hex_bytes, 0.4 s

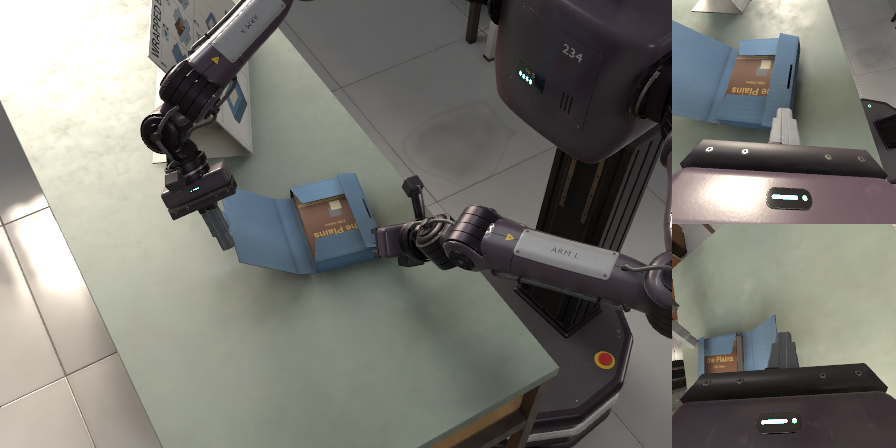R -203 1119 846, 38 79 -47, -92 30 -25, 0. L 57 1166 890, -41 69 60, 91 23 35, 0. Base. Camera 1213, -2 79 62, 100 2 0

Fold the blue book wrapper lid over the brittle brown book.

80C7F17EA80980C801FF1800800800800800800FF1800800800
